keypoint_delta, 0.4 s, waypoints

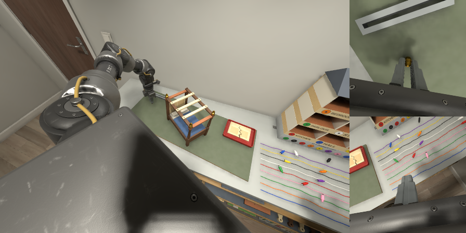R 538 437 -1, 37 82 44, 76 1 -65, 0. L -179 697 674, 0 100 1, 52 1 -85, 13. Base. Head 46 53. Camera 1532, 0 80 60, 100 0 0

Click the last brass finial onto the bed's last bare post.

R501501500496499503503499497 L502490501493500509507500487 B500500500
